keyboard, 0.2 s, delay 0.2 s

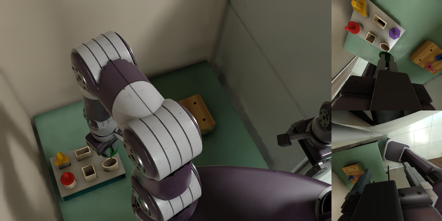R 381 861 342, 0 100 0, 35 0 -94, 94. L -111 987 404, 0 100 0, 68 -1 73, 12. Base. Camera 1175, 5 88 47, 100 -5 0

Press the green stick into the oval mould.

L> x12
